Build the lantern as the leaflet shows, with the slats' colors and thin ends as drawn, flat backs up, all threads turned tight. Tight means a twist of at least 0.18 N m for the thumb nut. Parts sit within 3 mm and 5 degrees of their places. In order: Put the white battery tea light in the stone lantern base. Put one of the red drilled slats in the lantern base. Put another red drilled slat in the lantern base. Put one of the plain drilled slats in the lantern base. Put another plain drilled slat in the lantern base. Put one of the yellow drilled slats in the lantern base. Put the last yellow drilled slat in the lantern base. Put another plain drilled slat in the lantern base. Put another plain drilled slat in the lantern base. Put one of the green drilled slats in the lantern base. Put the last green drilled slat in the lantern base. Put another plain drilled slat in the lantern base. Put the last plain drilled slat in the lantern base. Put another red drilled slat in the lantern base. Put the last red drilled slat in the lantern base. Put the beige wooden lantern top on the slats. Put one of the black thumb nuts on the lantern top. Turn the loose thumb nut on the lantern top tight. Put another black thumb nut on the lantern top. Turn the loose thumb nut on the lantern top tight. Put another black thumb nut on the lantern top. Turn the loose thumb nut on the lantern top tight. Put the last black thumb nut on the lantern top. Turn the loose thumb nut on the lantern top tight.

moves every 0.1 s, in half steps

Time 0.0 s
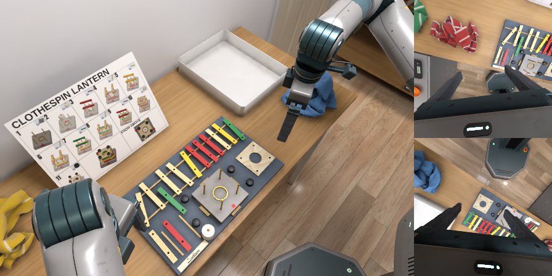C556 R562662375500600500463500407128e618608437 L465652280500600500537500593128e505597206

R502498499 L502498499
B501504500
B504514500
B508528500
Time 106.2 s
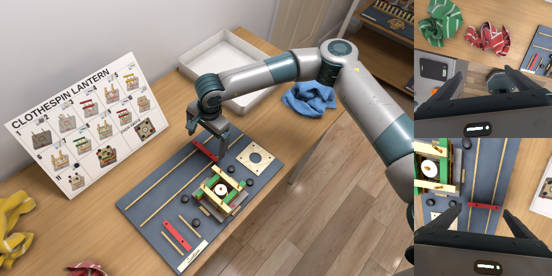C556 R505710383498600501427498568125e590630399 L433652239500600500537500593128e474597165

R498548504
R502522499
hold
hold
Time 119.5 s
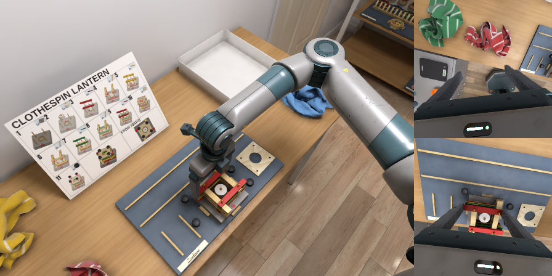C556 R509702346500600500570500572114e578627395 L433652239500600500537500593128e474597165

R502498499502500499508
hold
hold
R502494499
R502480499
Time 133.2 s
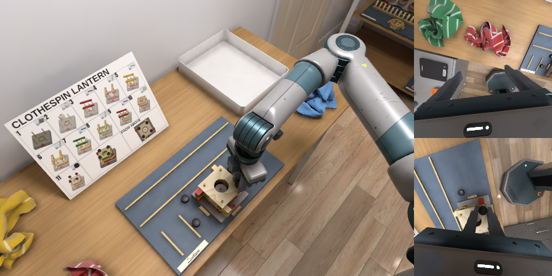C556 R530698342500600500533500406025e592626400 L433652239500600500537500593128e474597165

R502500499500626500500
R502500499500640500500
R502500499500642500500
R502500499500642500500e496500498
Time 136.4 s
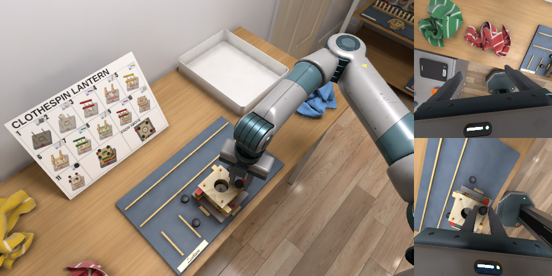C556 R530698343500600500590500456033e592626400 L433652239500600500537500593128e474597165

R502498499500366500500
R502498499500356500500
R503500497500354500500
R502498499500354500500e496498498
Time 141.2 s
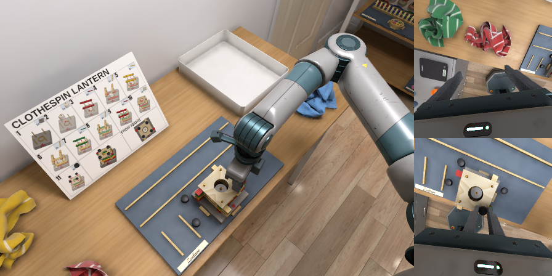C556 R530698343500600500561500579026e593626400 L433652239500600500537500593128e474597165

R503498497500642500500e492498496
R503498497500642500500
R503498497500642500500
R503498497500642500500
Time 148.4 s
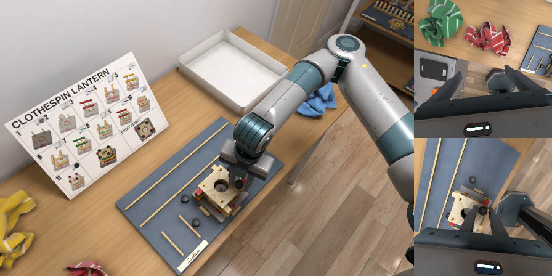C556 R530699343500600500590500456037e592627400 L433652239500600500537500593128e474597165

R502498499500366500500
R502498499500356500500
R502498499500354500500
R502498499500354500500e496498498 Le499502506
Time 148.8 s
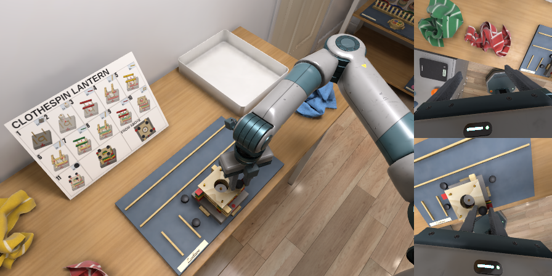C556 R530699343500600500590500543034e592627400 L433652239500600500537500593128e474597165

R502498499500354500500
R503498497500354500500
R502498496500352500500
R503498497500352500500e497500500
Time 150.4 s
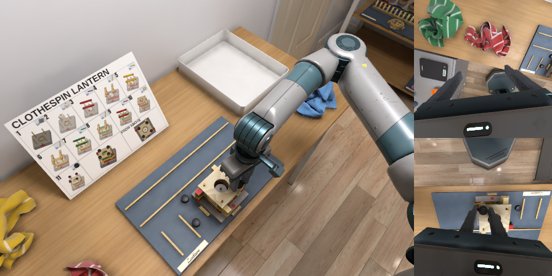C556 R530698343500600500426500432034e593626400 L433652239500600500537500593128e474596165

R503498497500352500500e496498498
R502498499500352500500
R502498499500354500500
R502498499500360500500e492498496
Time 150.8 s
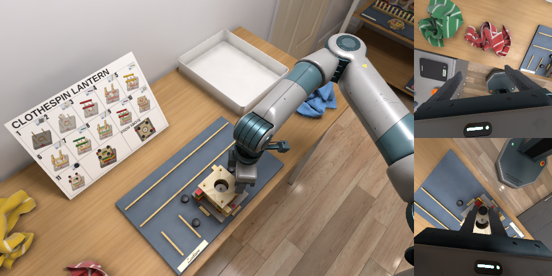C556 R530699343500600500503500400034e593626400 L433652239500600500537500593128e474597165

R502500499500394500500
R502500499500440500466
R502500499502516499500
R502498499502578499500
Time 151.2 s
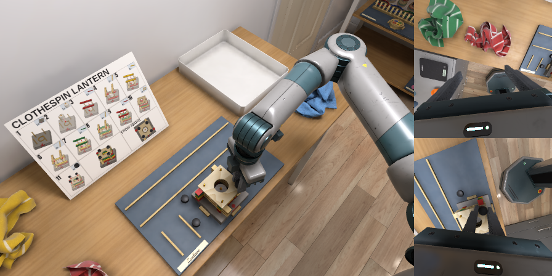C556 R530699342501600500529499404026e592626400 L433652239500600500537500593128e474597165

R502498499503622500500
R502498499501638502500e496502498
R502498499501642502500
R502498499500642500500
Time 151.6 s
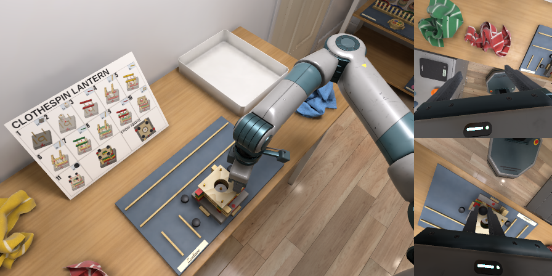C556 R530699342500600500462500407026e592626400 L433652239500600500537500593128e474596165

R502498499500642500500e496498498 Le498502507
R502498499500642500500
R502498499500642500500
R502498499500642500500e496500498
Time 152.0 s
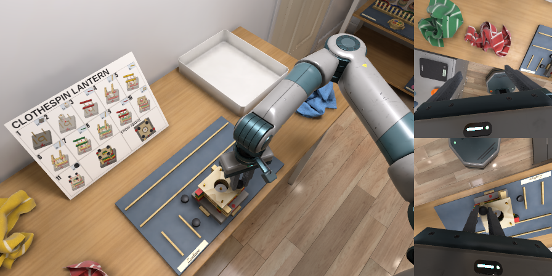C556 R530699342500600500403500475026e593627400 L433652239500600500537500593128e474596165

R502498499502642499500
R502498499502642499500
R502498499500640500500e496496498
R502498499500640500500
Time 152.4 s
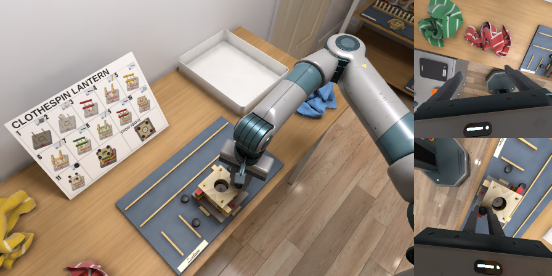C556 R530699342500600500416500554026e592627400 L433652239500600500537500593128e474596165

R502498499500642500500
R502498499500642500500
R502498499500642500500
R502498499500642500500e497496500
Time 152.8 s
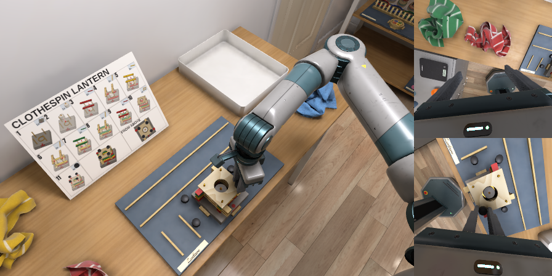C556 R530699342500600500473500596026e592627400 L433652239500600500537500593128e474597165

R502498499500642500500
R502498499500642500500
R502498499500642500500
R502498499500642500500
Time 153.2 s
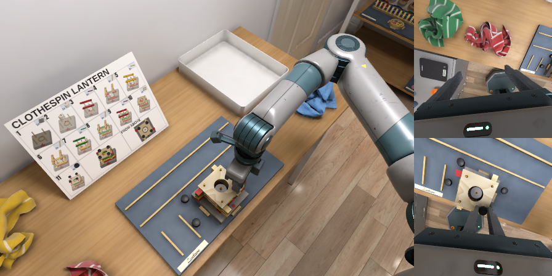C556 R530699343500600500562500579026e592626400 L433652239500600500537500593128e474597165

R502498499500642500500e497496500
R502498499500642500500
R502498499500642500500
R502498499500642500500
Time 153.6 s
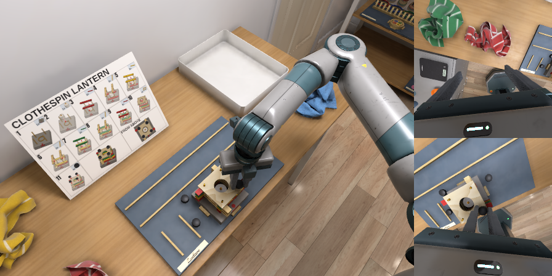C556 R530699343500600500600500508026e592626400 L433652239500600500537500593128e474597165

R502496499500640500500
R502496499500608500500e496496498
R502496499500564500500
hold
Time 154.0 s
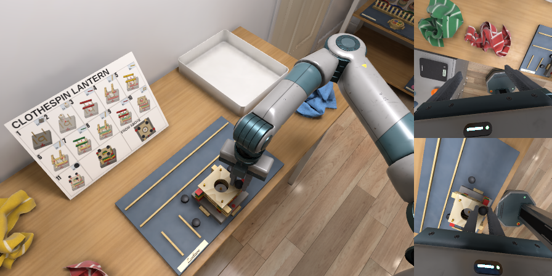C556 R530699343500600500588500452026e592626400 L433652239500600500537500593128e474597165

hold
hold
R502496499500452500510
R502496499500404500508
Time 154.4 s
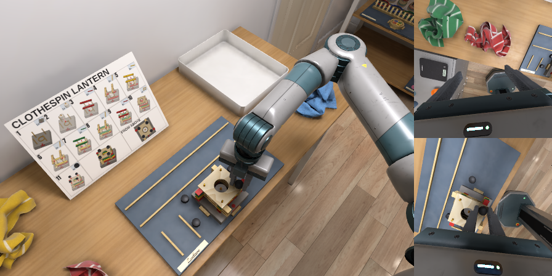C556 R530699343500600500593500462036e592626400 L433652239500600500537500593128e474597165

R502496499500366500500
R503500497500356500500e497500500
R503500497500354500500
R502498499500354500500
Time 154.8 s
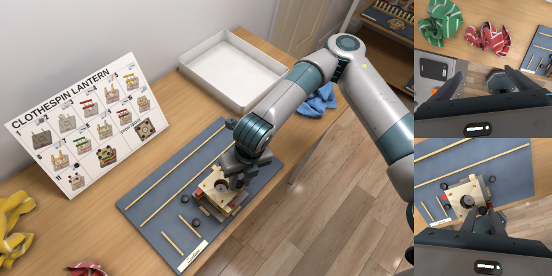C556 R530699343500600500590500543034e592626400 L433652239500600500537500593128e474597165

R502498499500352500500e497498500
R502498499500352500500
R502498499500352500500
R503498497500354500500
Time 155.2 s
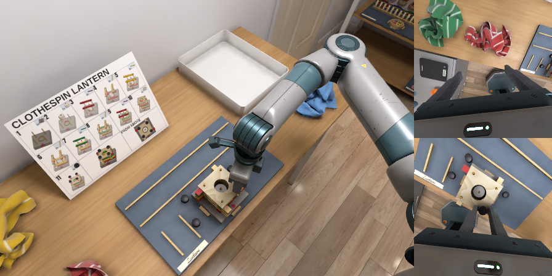C556 R530699343500600500526500597034e592626400 L433652239500600500537500593128e474597165

R502498499498354501500e500500500
R502498499498354501500 Le495506507
R502498499498354501500
R502500499500354500500e497498500
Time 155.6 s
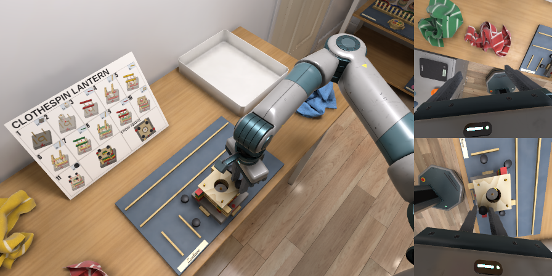C556 R530699343500600500453500588034e593627400 L433652239500600500537500593128e474597165

R500498497500354500500
R500498497500352500500
R503498497500352500500
R503498497500352500500e497498500
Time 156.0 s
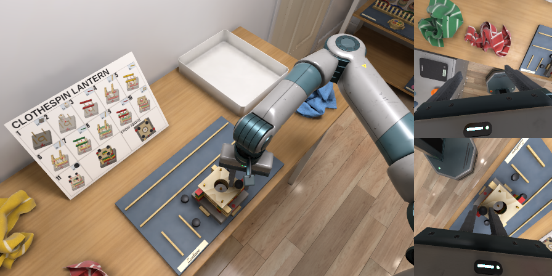C556 R530699342500600500401500512034e592627400 L433652239500600500537500593128e474597165

R502498499500354500500
R502498499500354500500
R502498499500354500500
R502498499500354500500e497498500
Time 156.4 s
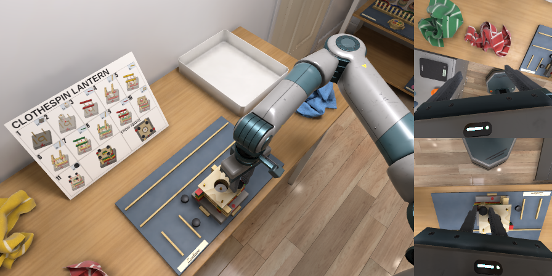C556 R530699342500600500426500433034e592627400 L433652239500600500537500593128e474597165

R502498499500354500500
R502498499500354500500
R502498499500352500500
R502498499500360500500e497500500
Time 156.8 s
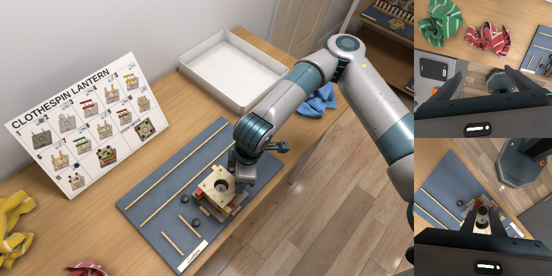C556 R530699342500600500503500400034e592627400 L433652239500600500537500593128e474597165

R502498499500392500500
R502498499500440500466
R502500499500516500500
R502500499500580500500
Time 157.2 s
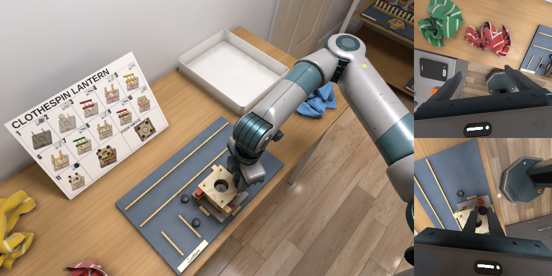C556 R530699342500600500529499404026e592626400 L433652239500600500537500593128e474598165

R502500499500624500500e496498498
R502500499502640499500
R502500499502644499500
R502500499502644499500
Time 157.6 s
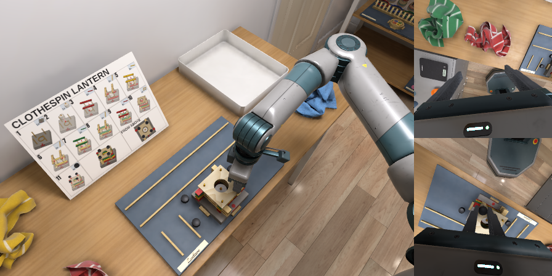C556 R530699342500600499452500413026e592626400 L433652239500600500537500593128e474597165

R502500499502642499500e493502498
R502500499503642500500
R502498499503644500500
R502498499500644500500e495498497
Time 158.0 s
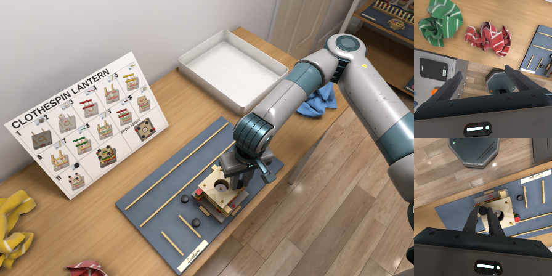C556 R530699342500600500403500477026e592627400 L433652239500600500537500593128e474597165

R502498499500644500500
R502498499500644500500
R502498499500644500500
R502498499500644500500e497498500
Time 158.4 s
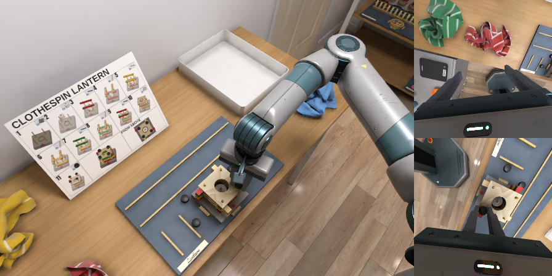C556 R530699342500600500418500557026e592627400 L433652239500600500537500593128e474597165

R502498499500644500500
R502498499500640500500
R502498499500620500500
R502498499500596500500
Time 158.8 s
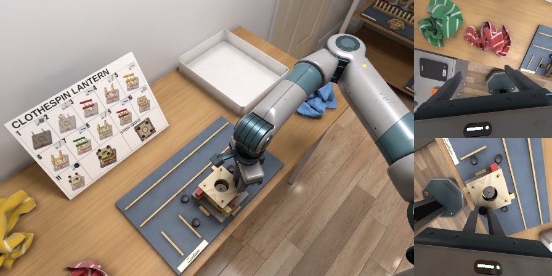C556 R530699342500600500481500598026e592627400 L433652239500600500537500593128e474597165

R502498499500580500500
R502498499500574500500e497496500
R502498499500572500500
R502498499500572500500
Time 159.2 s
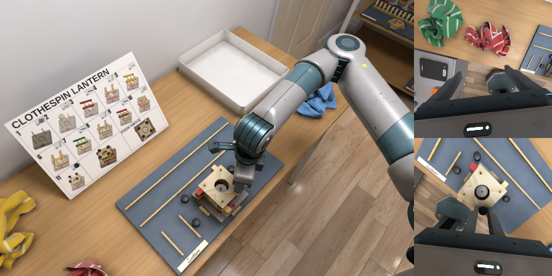C556 R530699342500600500525500597026e592626400 L433652239500600500537500593128e474597165

R502498499500572500500
R502498499500570500500
R502498499500556500500
R502498499500542500500
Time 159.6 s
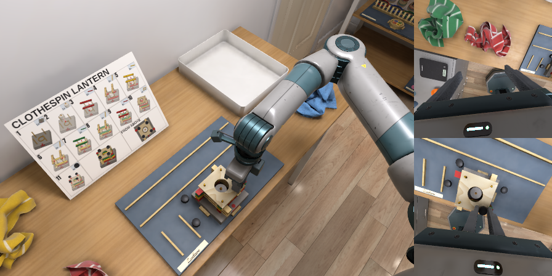C556 R530699343500600500558500581026e592627400 L433652239500600500537500593128e474597165

R502498499500530500500
R502498499502526499500
R502498499502524499500
R502498499500524500500e496494498
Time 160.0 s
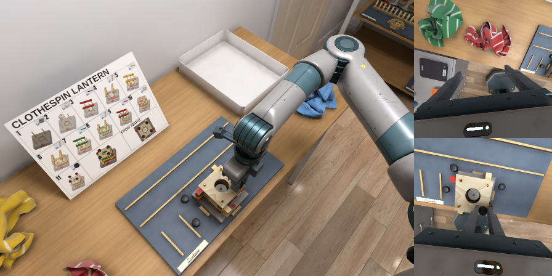C556 R530699343500600500569500572027e592627400 L433652239500600500537500593128e474597165

R503498497500526500500
R503498497500526500500
R503498497500526500500
R502498499500524500500
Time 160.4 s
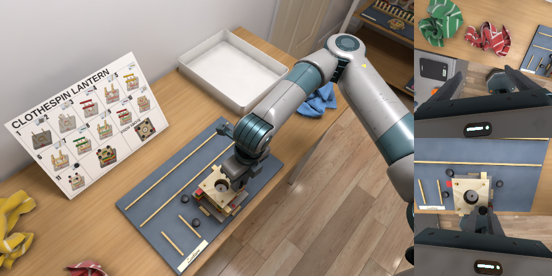C556 R530699342500600500579500561026e592626400 L433652239500600500537500593128e474597165

R502498499500524500500
R502498499500526500500
R502498499500540500500
R502498499500554500500
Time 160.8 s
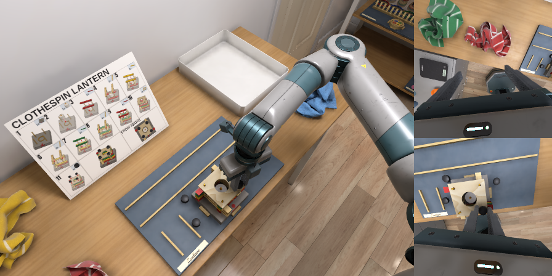C556 R530699342500600500589500546026e592627400 L433652239500600500537500593128e474597165

R502498499501566502500
R502498499503570500500
R502498499500480500500
hold
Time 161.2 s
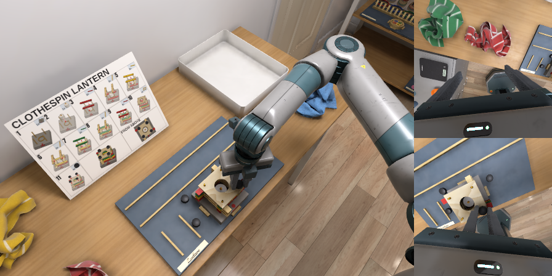C556 R530699342500600500596500528026e592627400 L433652239500600500537500593128e474597165

hold
hold
hold
R502498499500498500511
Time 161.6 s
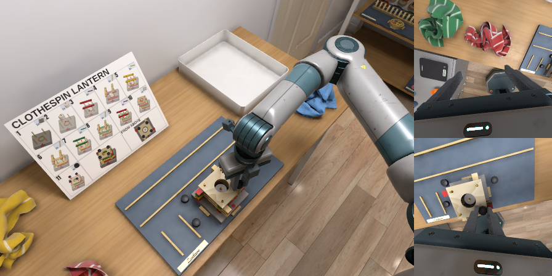C556 R530699342500600500591500541025e592628400 L433652239500600500537500593128e474597165

hold
hold
hold
R503488497
R503468497e500478500
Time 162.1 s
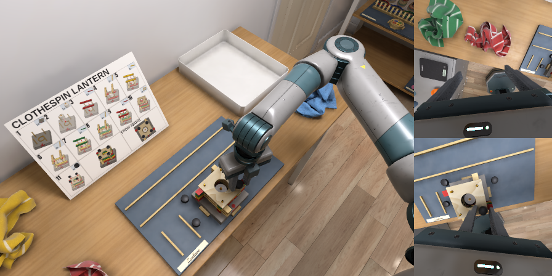C556 R530699342501600500591500541036e592628400 L433652239500600500537500593128e474597165

R500454497500494500500e496474498
R496452498500486500500
R487464497500464500500
R475480497500432500500
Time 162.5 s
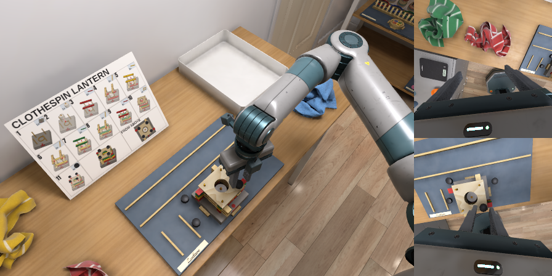C556 R529692342500600500589500545036e592624399 L433652239500600500537500593128e474597165

R465492495500400500500
R457498494500380500500e460498489
R455498496498370501500
R452498495498366501500
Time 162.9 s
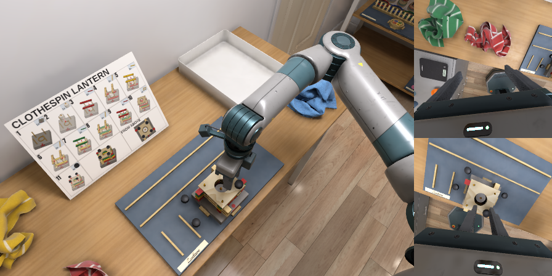C556 R522691342501600500542500591036e586623398 L433652239500600500537500593128e474597165

R455498496498366501500
R454498494500366503500
R452498495500366503500e458502483
R452498495500366503500e456502481
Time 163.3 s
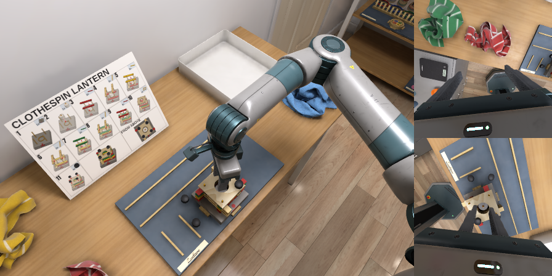C556 R514691341500600499466501594036e580625396 L433652239500600500537500593128e474597165

R454498494501366502500e456502481
R454498494500366500500e460502483
R454498494500366500500
R453498497500366500500
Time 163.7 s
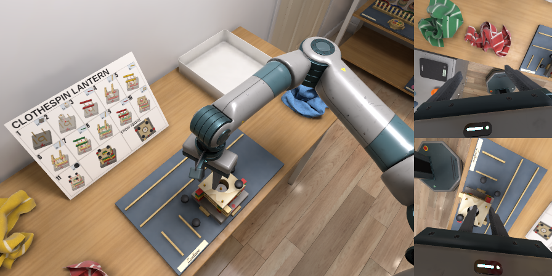C556 R506691341501600500409501542036e573624393 L433652239500600500537500593128e474597165

R452496495498364501500
R453498497498364501500
R455506496500366503500e462504479
R454516494500366503500
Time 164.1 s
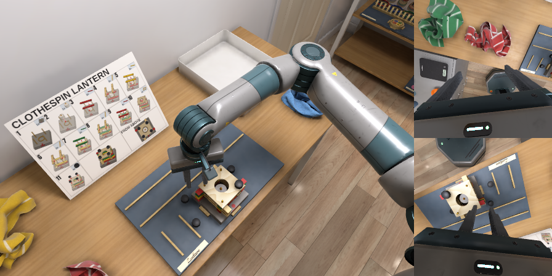C556 R499691340501600499403501474036e567626389 L433652239500600500537500593128e474597165

R455540496501372502500
R458574496501382502500
R469600497501408502500
R483612498501442502500
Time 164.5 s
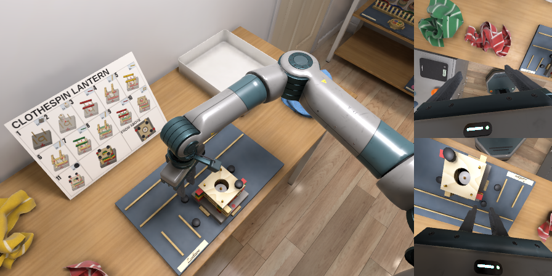C556 R490701340501600500451500413036e561631386 L433652239500600500537500593128e474597165

R494594499501472502500
R500564500
R502534499
R502514499
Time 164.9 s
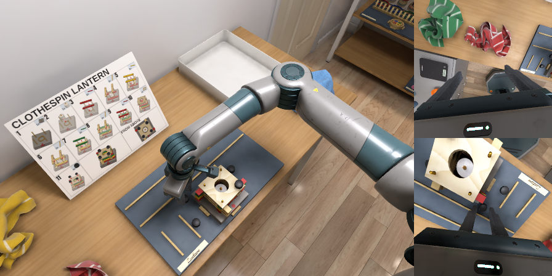C556 R489715340500600500462501408036e560638385 L433652239500600500537500593128e474597165

hold
R502500499
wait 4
R503498500
hold
hold
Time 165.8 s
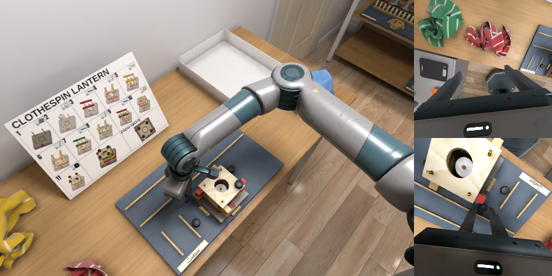C556 R489715340500600501461501408036e560639385 L433652239500600500537500593128e474597165

R504508499498502501500
R504518499497504500500
R504526499
R502526499500504500500
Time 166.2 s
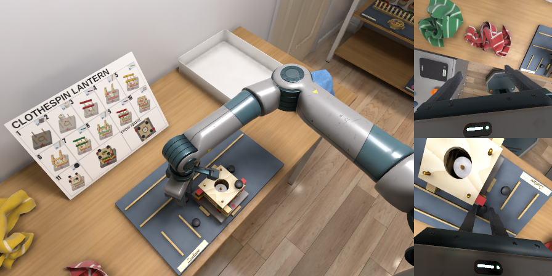C556 R489718340500600499460500408036e561640385 L433652239500600500537500593128e474597165

R502520499
R502512499501502502464
hold
hold
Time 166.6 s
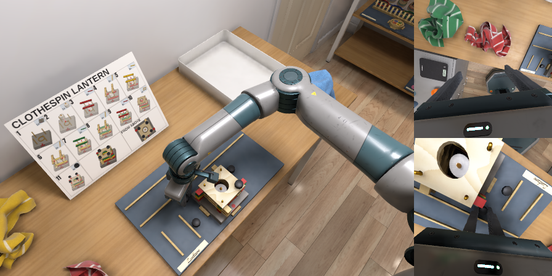C556 R489721340500600500459500409025e561642385 L433652239500600500537500593128e474597165

hold
R502494499
R502478499
R503452497500498500500
R507408499500490500500e502450506
